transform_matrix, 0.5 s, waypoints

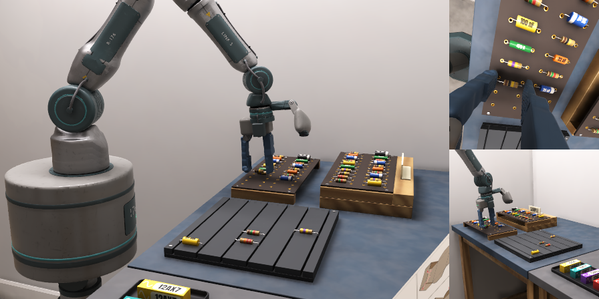R 550 -17 39, 12 -5 -99, 91 -39 13, 49. Camera 392 -1283 394, 3 97 -23, 100 -3 -1
matrix: 0.391 0.913 0.115 0.550 0.920 -0.388 -0.050 -0.017 -0.001 0.126 -0.992 0.039; gripper: 0.049

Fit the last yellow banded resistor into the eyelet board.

matrix: 0.391 0.913 0.115 0.549 0.920 -0.388 -0.050 -0.018 -0.001 0.125 -0.992 0.027; gripper: 0.043
